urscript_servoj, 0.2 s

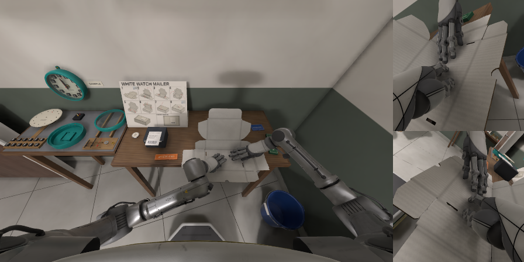R joints 14 46 -20 101 80 -79 -63, 510 -315 787, 0 -1 -100, 2 100 -1, 42, tips 30 104 101, 29 155 104, 5 169 106, -19 157 104. L joints 15 13 -63 111 2 -70 28, 432 -83 785, 3 -2 -100, -71 70 -3, 40, tips 30 -104 102, 29 -155 105, 5 -166 109, -19 -156 106. Torso joints 782. Base. Head 0 49. Camera 130 -2 1478, 66 0 -75, 0 -100 0
servoj([0.2511, 0.7946, -0.3549, 1.7689, 1.3949, -1.3850, -1.1065]) # right
rq_move(153) # right
set_thumb([0.030, 0.104, 0.101]) # right
set_index([0.029, 0.155, 0.104]) # right
set_middle([0.005, 0.169, 0.106]) # right
set_ring([-0.019, 0.157, 0.104]) # right
servoj([0.2658, 0.2242, -1.0911, 1.9427, 0.0321, -1.2301, 0.4841]) # left
rq_move(156) # left
set_thumb([0.030, -0.104, 0.102]) # left
set_index([0.029, -0.155, 0.105]) # left
set_middle([0.005, -0.166, 0.109]) # left
set_ring([-0.019, -0.156, 0.106]) # left
set_torso([0.782])
set_base([0.000, 0.000, 0.0000])
set_head([0.0004, 0.8496])

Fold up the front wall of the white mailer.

servoj([0.2552, 0.7837, -0.3744, 1.7463, 1.3743, -1.3772, -1.1157]) # right
rq_move(157) # right
set_thumb([0.030, 0.105, 0.101]) # right
set_middle([0.005, 0.166, 0.110]) # right
set_ring([-0.019, 0.156, 0.106]) # right
servoj([0.2838, 0.2127, -1.0859, 1.9189, 0.0787, -1.2870, 0.4841]) # left
rq_move(194) # left
set_thumb([0.030, -0.105, 0.102]) # left
set_middle([0.004, -0.140, 0.131]) # left
set_ring([-0.019, -0.156, 0.105]) # left
set_torso([0.781])
set_base([0.000, 0.000, 0.0006])
